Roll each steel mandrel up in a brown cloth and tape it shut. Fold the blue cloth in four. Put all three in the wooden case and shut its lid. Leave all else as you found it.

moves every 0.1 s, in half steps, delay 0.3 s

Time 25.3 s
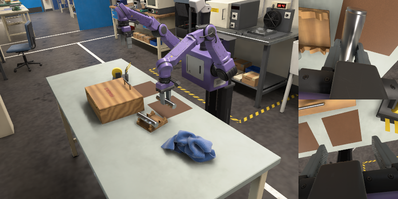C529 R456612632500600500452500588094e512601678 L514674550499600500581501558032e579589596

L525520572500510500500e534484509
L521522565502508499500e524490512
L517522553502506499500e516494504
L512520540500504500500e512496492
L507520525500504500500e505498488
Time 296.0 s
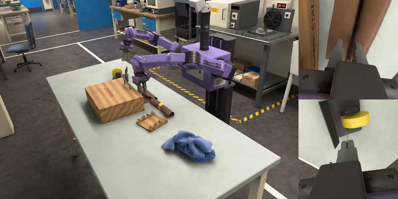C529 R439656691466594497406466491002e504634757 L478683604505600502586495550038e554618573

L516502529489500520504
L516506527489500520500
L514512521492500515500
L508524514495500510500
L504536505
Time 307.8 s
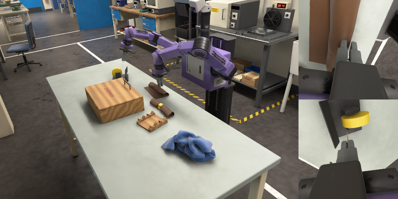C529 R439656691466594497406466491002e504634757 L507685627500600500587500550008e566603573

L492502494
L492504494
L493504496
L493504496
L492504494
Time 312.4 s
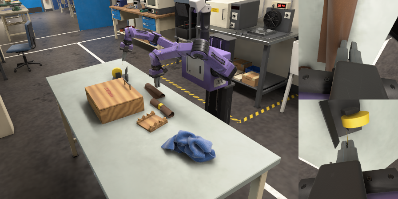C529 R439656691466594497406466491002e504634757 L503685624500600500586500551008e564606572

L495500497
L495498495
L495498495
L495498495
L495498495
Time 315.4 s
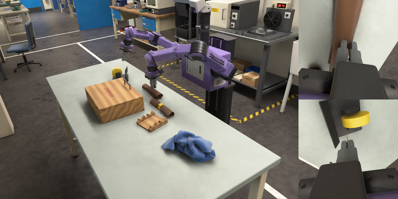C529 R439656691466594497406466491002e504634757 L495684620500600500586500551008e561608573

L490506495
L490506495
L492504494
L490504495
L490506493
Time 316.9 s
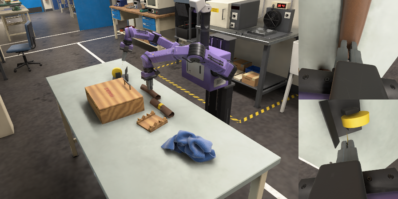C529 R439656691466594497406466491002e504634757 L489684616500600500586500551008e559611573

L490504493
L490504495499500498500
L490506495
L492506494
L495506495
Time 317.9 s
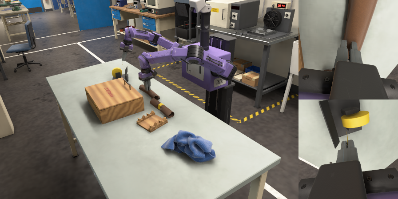C529 R439656691466594497406466491002e504634757 L485684614500600500586500551008e557613574

L524484495501500502500
L543484496
L551490496
L549498496
L539506497
L530512498
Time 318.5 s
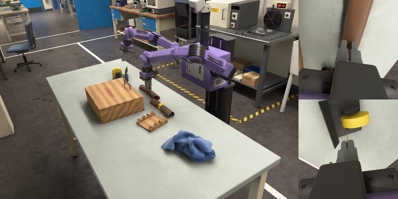C529 R439656691466594497406466491002e504634757 L490682613500600500586500551008e561609570

L519518501e504504486
L513526501
L507528502
L500524500
L498516499
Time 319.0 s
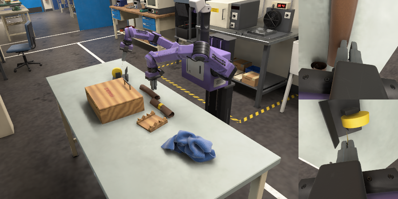C529 R439656691466594497406466491002e504634757 L497684613499600500586500551008e564608567

hold
L497504497
hold
L495500497
hold
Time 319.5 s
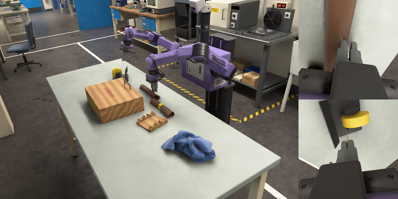C529 R439656691466594497406466491002e504634757 L497688613500600500586500551008e564609567

L495498497
hold
L495498497
L495498497
L495498495
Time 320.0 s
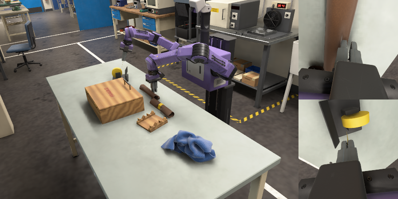C529 R439656691466594497406466491002e504634757 L496687612500600500586500551008e563610567

L495498495
L493498496
L493496496
L493496496
L492496494
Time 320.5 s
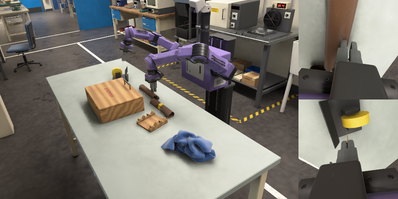C529 R439656691466594497406466491002e504634757 L495687612500600500586500551008e563610567

L490498495
L490498493
L488498493
L487498491
L485498492
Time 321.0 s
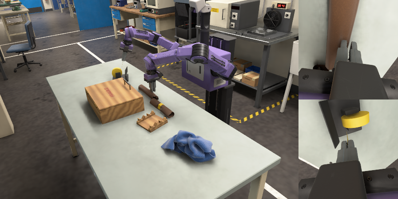C529 R439656691466594497406466491002e504634757 L494686611500600500586500551008e563610567

L487500491
L485500492
L485502492
L485502490
L485504490
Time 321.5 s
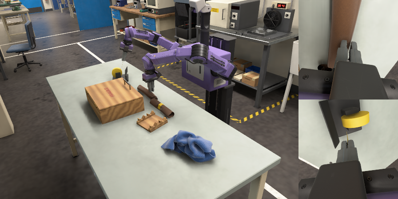C529 R439656691466594497406466491002e504634757 L491685609499600500586500551008e562611568

L485504490
L485504490499500498500
L485506490
L485506490501500498500
L485506490501500496500
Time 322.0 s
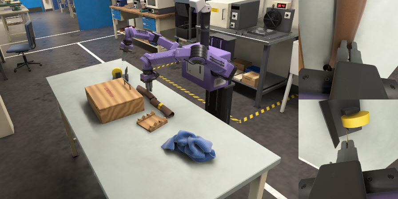C529 R439656691466594497406466491002e504634757 L488684607499600500586500551008e560612569

L485506490503500495500
L485506490
L485506490
L487506489501500496500
L487506491
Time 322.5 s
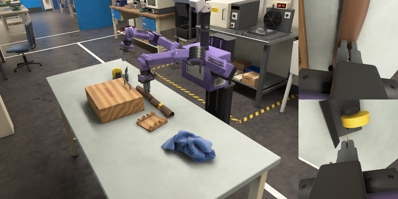C529 R439656691466594497406466491002e504634757 L484684606502600501586498551008e558614570

L487506491501500496500
L487506491501500498500
L490506493501500498500
L490506493501500498500
L490506493501500498500
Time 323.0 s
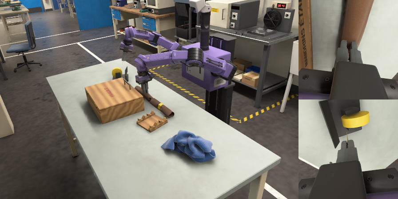C529 R439656691466594497406466491002e504634757 L481684604504600502586496551008e556617571

L490506493501500498500
L491506492501500498500
L492506494
L495506495
L495506495
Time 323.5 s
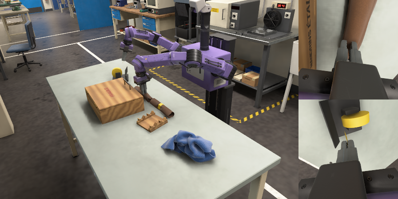C529 R439656691466594497406466491002e504634757 L479684602505600503586494551008e554619572

L495506495501500498500
L495506495
L495506495
L495506495
L495506497
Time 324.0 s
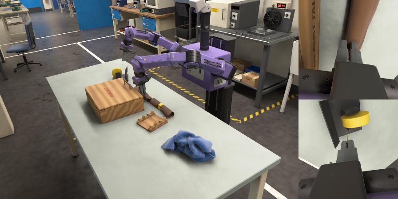C529 R439656691466594497406466491002e504634757 L478684602507600504586492551008e553620573

L495506497
Le495510497
hold
hold
hold
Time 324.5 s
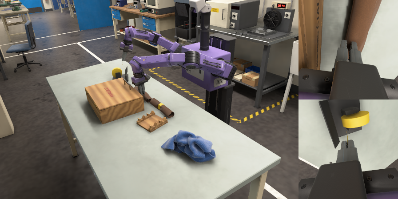C529 R439656691466594497406466491002e504634757 L476684601507600504586492551008e552621573

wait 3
R502498499
R507492496499498502500
R517484493498494507500
R527478486496492514500
R537476477495488518500
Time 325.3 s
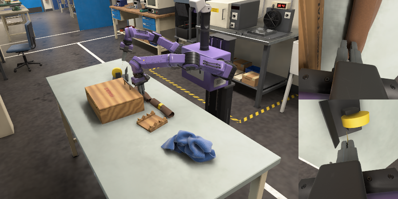C529 R439656691466594497406466491002e504634757 L476684601507600504586492551008e552622573

R546484464493486521500
R551492452492486523500
R559498435493484525500
R565500423491484527500
R567502412491482527500
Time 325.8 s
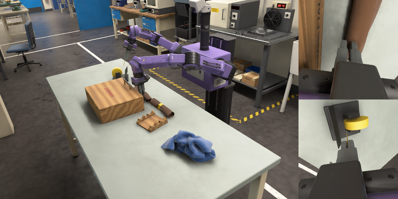C529 R446652687456589490412455486002e507637760 L476684601507600504586492551008e552622573

R564506409491482526500e487492485
R557510409492482523500
R553514410492484523500
R549518411492484523500
R549524411492484523500
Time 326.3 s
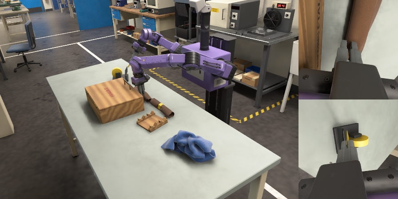C529 R460652670441578479425437479002e506635759 L476684601507600504586492551008e552621573

R548530412492484523500
R546534412492486523500
R545534417493486521500
R543536419492488517500
R540534422494490514500e467468420
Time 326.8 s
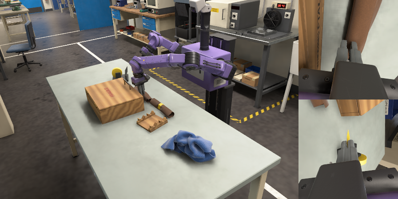C529 R471656651431565468440424476002e500628750 L476684601507600504586492551008e552621573

R536536421496490514500
R529536421495492512500
R524536423497492511500
R518536431496494509500
R512532438e482494422
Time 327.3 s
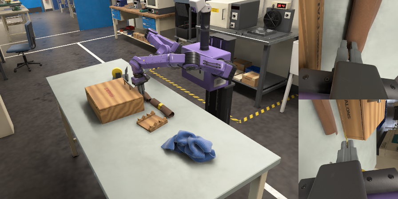C529 R479664634426555460451416475002e494621733 L476684601507600504586492551008e552621573

R504530449
R498526457 L500506500
R493520469
R493516477
R494508485
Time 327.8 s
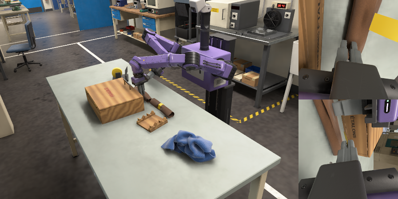C529 R483671620425550457456414475002e490619716 L476684601507600504586492551008e552622573

hold
hold
hold
hold
hold
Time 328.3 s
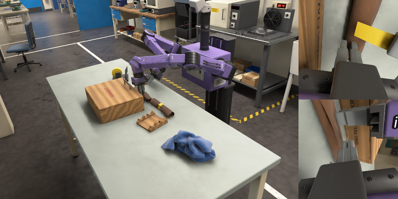C529 R481673616425550457456414475002e489619712 L476684601507600504586492551008e552622573

hold
R495512495501498502500
R488522493
R485528492
R486526494
R490522495
R495518497
R499514498498500501500
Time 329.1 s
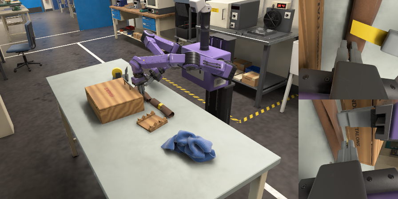C529 R480676615425550456457413474002e488621711 L476684601507600504586492551008e552622573

R502512501497500503500e495512495
R504512501495500505500
R505514503496500507500
R504514501496500507500
R502512501496500507500
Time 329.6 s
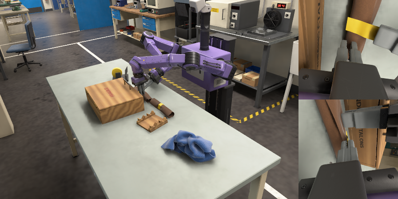C529 R479680615425549456458413475002e487623710 L476684601507600504586492551008e552621573

R502512501496500509500
R502512501496500509500
R502510501
R500508500
hold
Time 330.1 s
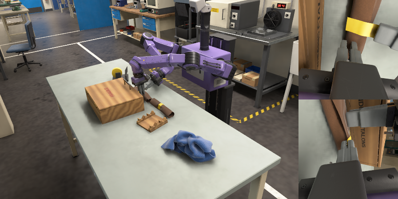C529 R480682615422543454463410478002e487625708 L476684601507600504586492551008e552621573

hold
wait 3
L499496502
L497488505498502501500
L496484514497502503500
L495486520497500505500
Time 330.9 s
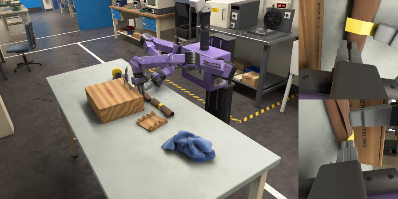C529 R480684615421541454465409479002e486625707 L476684601507600504586492551008e552621573

L496492528497500505500
L497496532497500505500
L496498537495500505500
L496500537496500507500
L497502534
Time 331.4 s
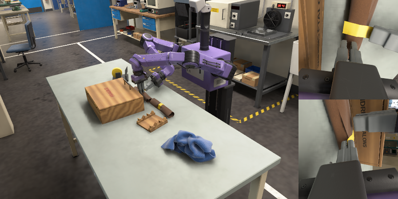C529 R480684615421541454465409479002e486625707 L476682604505600503586495550008e552620576

L498504528499500504500
L499508519499500502500
L499512511
L499512504
L501510502
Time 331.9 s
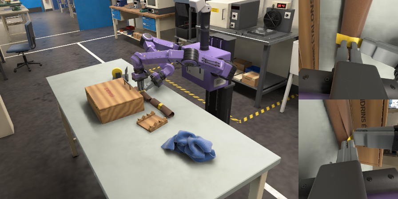C529 R480684615421541454465409479002e486625707 L475683611501600500586499550008e551618579

L500508500
L500506500
L500506500
hold
hold
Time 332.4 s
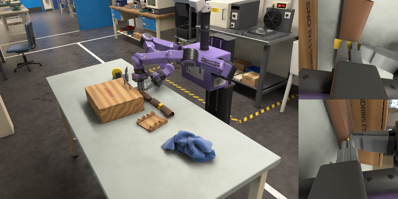C529 R480684615421541454465409479002e486625707 L475684612500600500586500550008e551619580

R498500499498500501500
L498506499
R495500497499500498500
L495506497
R493500496501500498500 L495506497
R493500496501500498500 L495506495
R493500496 L493506496
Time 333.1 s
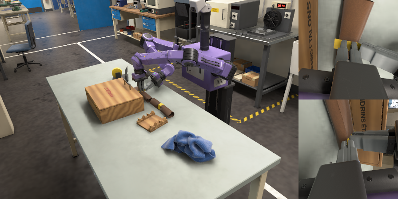C529 R480684615421541454464409479002e486625707 L474684612500600500586500550008e551619580

R493500496501500498500 L493506496
R490502495 L493506496
R490502493501500498500 L492506494
R488502493 L490506495
R488502493501500498500 L490506493
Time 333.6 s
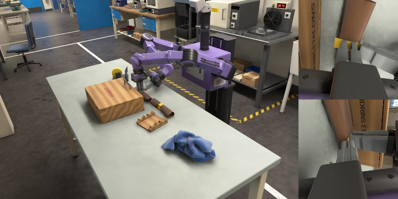C529 R479683615422543454463410479002e486625707 L473684611500600500586500551008e550620580

R487500491 L490506493
R487500491501500498500 L490506493
R488500493 L490506495
R490500493501500498500 L492506494
R490500493 L492506494
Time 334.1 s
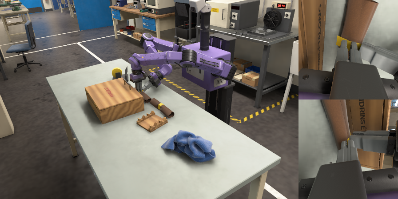C529 R476684613423544455462410478002e486625707 L471684610500600500586500551008e549622581

R490502493 L492506494
R490502493501498498500 L493506496
L493506496
R492504494e497508503 L495506495
R493504496501500498500e497508503 L495506495
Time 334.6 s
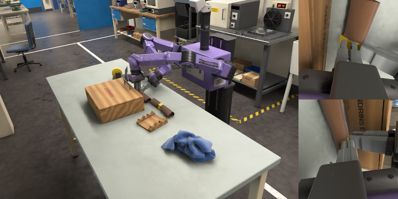C529 R475683612423546455460411477001e487625708 L469684609500600500586500550008e548623583

R493504496
R495504495501500498500 L495506497
hold
hold
hold
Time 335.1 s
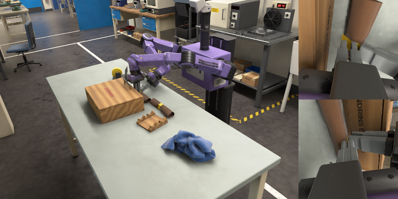C529 R474683612424547455459412476001e486625708 L468684608500600500586500550008e547624583

R498506499
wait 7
R498502499501500498500 L500506500
R500502500503500495500
R502502501 L502506501
L505506503
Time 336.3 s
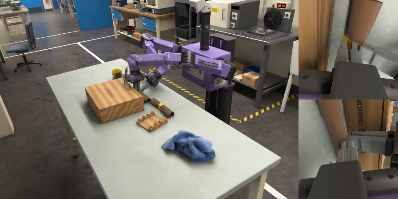C529 R473683611424547455459412476001e486625708 L468684608500600500586500550008e547624583

R505500503501500498500 L507506504
R507500504501500498500 L507506504
R507500504501500498500 L510506505
R507502504501500498500 L507506504
R507500504501500498500 L507506504e504498491
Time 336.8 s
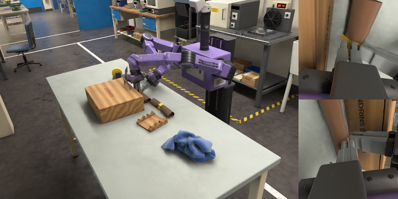C529 R474683612425550456457413475002e487625709 L469684609500600500586500551008e548623583

R507500504501500498500 L507506504e503500489
R507500504501500498500 L507506504
R505500505501500498500 L507506504
R505500503501500498500
R502500501503500497500 L503506503
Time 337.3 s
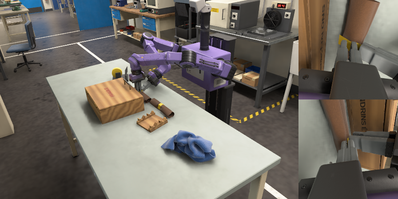C529 R476683613426552457455414474002e487624709 L470684610500600500586500550008e549622581

R502504501503500495500
R502506501503500495500
R502508501503500495500 L500506500
R500510500503500495511
R502514501503500495500
